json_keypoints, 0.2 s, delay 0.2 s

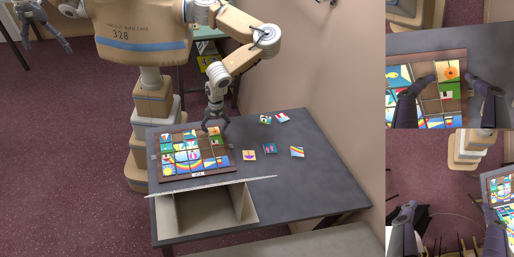R 352 -209 434, 0 0 -100, 0 100 0, 126, tips 0 -74 146, 0 74 147. L 289 363 41, -1 4 -100, -25 97 4, 59, tips 0 38 146, 0 -37 147. Base. Camera 1008 372 860, -65 -10 -75, -14 99 -1
{"right": {"points": [351.7, -209.3, 554.2, 351.5, -282.3, 434.2, 351.6, -136.2, 434.2], "thumb": [0.0, -74.4, 146.1], "index": [0.0, 73.6, 146.7]}, "left": {"points": [290.6, 358.1, 160.6, 279.5, 400.9, 42.2, 299.2, 324.3, 39.1], "thumb": [0.0, 38.3, 146.3], "index": [0.0, -37.5, 146.6]}, "base": [0.0, 0.0, 0.000]}

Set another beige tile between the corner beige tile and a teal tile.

{"right": {"points": [351.5, -209.3, 554.2, 351.4, -282.4, 434.3, 351.5, -136.3, 434.2]}, "left": {"points": [322.3, 406.5, 176.9, 333.1, 452.3, 57.9, 309.3, 366.7, 55.9], "thumb": [0.0, 43.1, 146.2], "index": [0.0, -42.5, 146.6]}}
